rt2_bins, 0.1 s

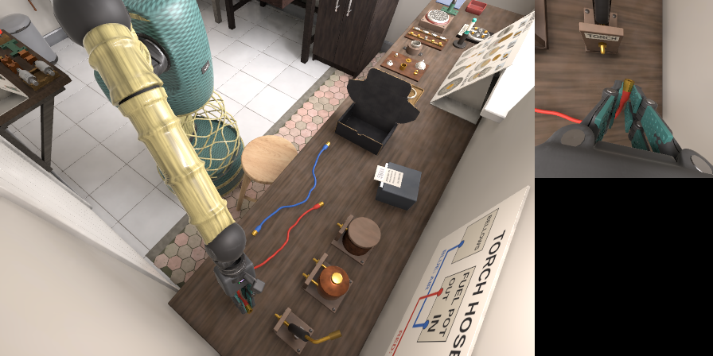R 698 -747 95, 23 -31 -92, -54 -83 15, 15. Base. Camera 805 -814 889, -20 47 -86, 93 37 -2

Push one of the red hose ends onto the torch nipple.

0 128 129 128 127 131 130 255 128 128 128
